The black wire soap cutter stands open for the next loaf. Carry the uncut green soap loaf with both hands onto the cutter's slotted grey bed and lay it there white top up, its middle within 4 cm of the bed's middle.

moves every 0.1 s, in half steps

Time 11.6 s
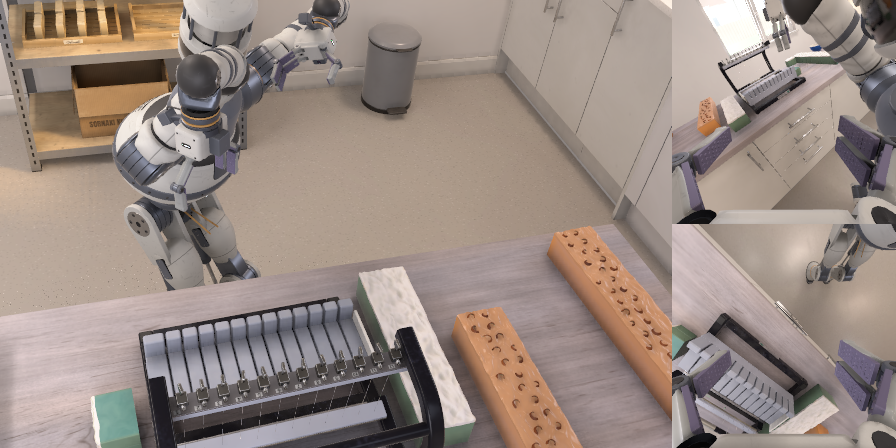C542 R460717506500600501548499588120e464692565 L500723609481532407410532529120e516736722

hold
R512504499498502500500 L506504495498502502500
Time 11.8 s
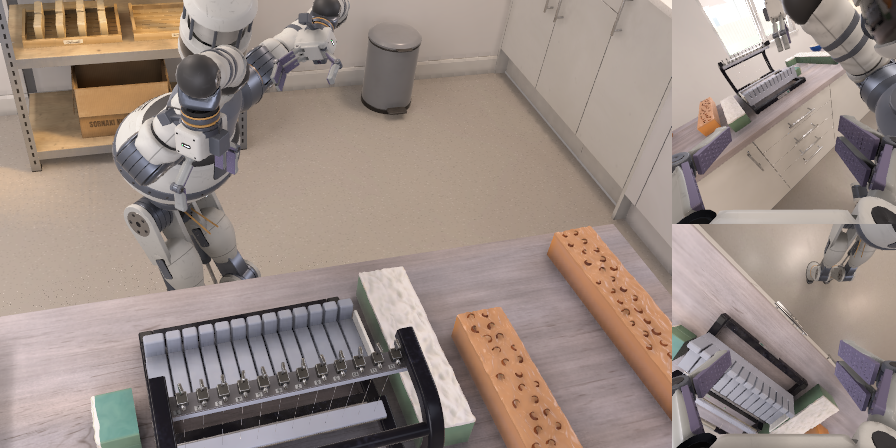C542 R461717506500600501548499588120e464692565 L500723609481532407410532530120e516736722

R533512495496506502500 L517510483495506508500
R555522493494510501500 L532518473491508513500
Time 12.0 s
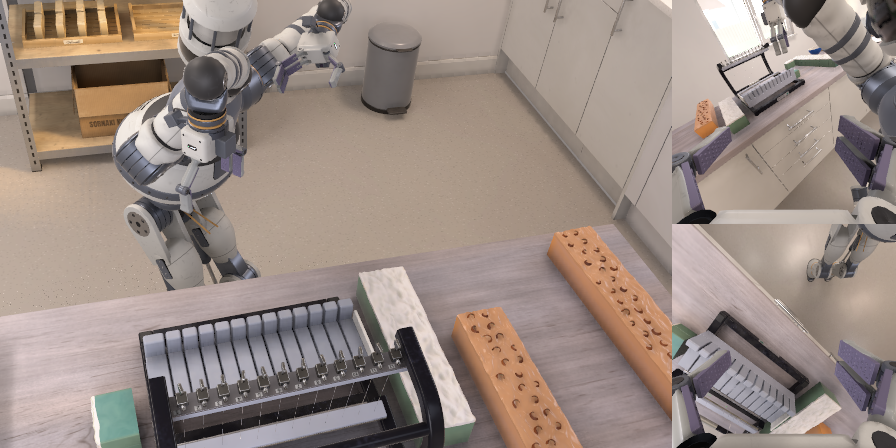C542 R463718506500600500549500587120e465693566 L501724608478530407410530531120e516736722

R569528488492514501500 L543526463487508515500
R582532485490516499500 L550532454485506517500
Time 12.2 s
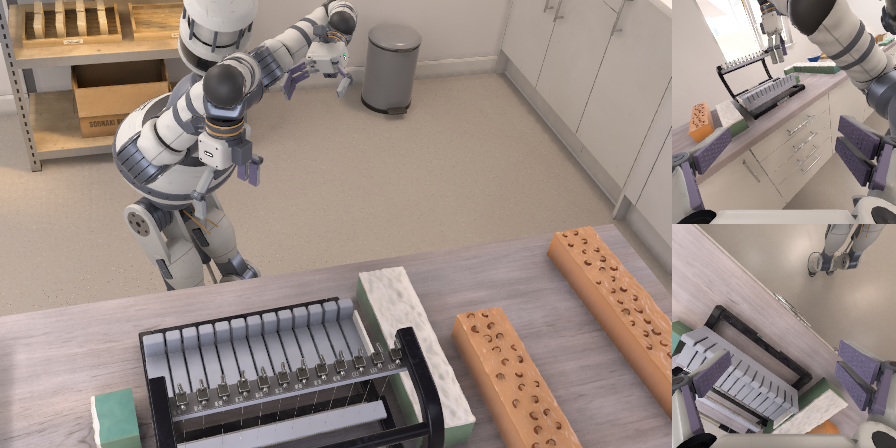C542 R472722505499600496555504584120e468696566 L507727603473523407409526533120e518737720

R592536482490518497500e539536495 L555538442482502519500
R598538480490520495500e527526494 L558540433482496519500
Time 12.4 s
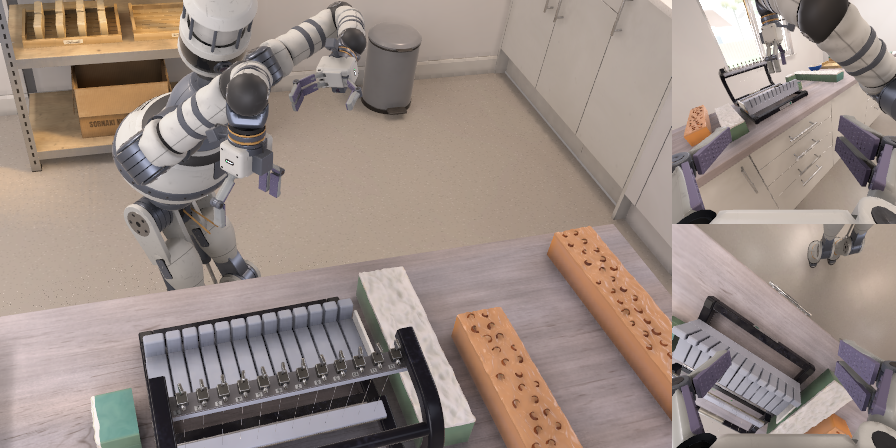C542 R481725503499600493560506580120e472699566 L512731597471516406408522532120e522737717

R598538480491520493500e514516497 L556544424482492519500
R596536484489520491500e506506499 L553546418485486517500
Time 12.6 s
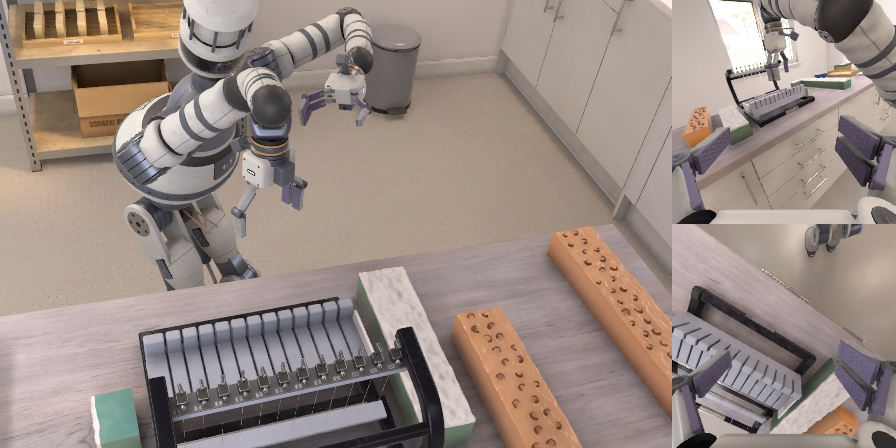C542 R491729501500599490566508575120e473701565 L518735589472509404406517529120e527739712

R592534486489520491500e506506499 L551546414487482515500
R589534487489520489500e508510497 L546546411491478513500
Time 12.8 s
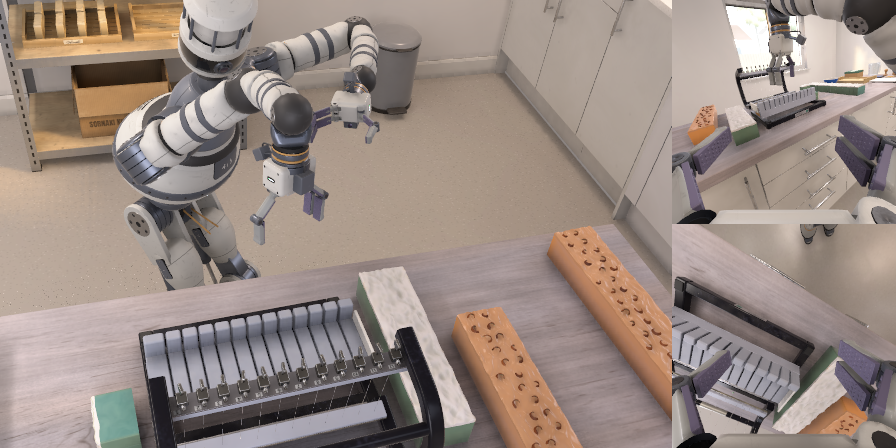C542 R500733499501599486572509569120e474702564 L523740580478503403404514522120e533741705

R585534487487520487500e510510497 L542546411493474511500
R583534489487518487500e508510497 L538548411495472510500
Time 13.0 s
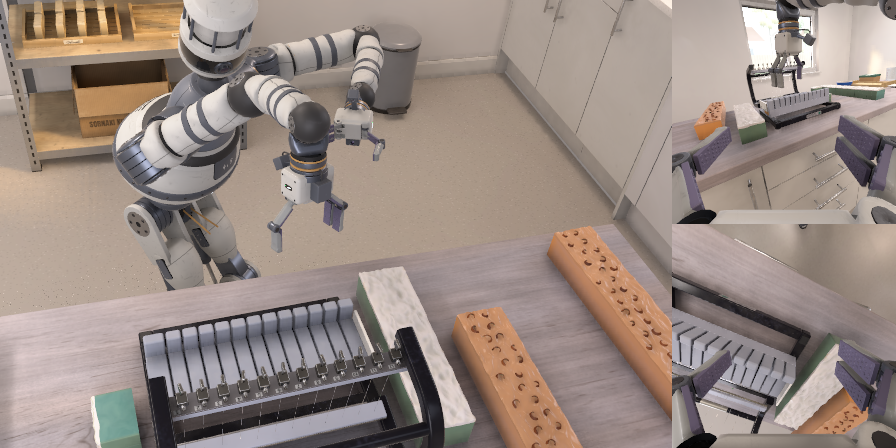C542 R509736498504598482577509564120e475703564 L526744571486501401401510514120e538743697

R581530493487518487500e506508497 L536546409497470508500
R581532495487518487500e508512497 L536546407503470508500
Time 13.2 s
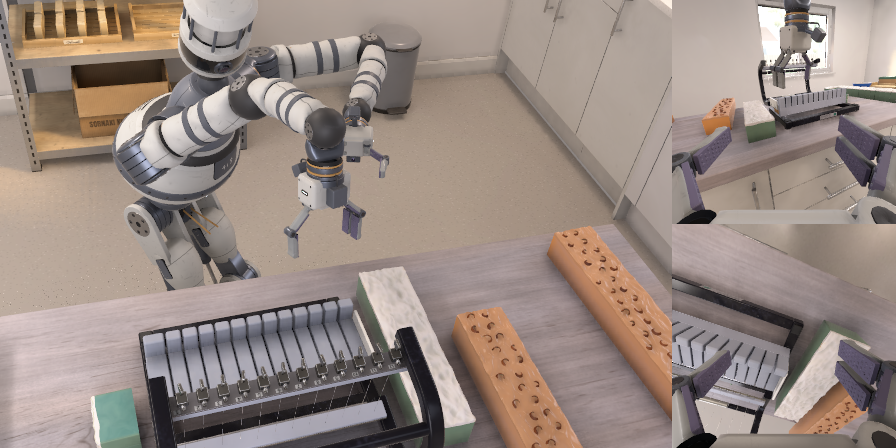C542 R517740497506597477581509558120e476704563 L530749561496500400400507504120e541743688

R577532494487516487500e512516497 L534546407507470507500e521468391
R575530496487516485500e512516497 L532546406510470505500e512462385
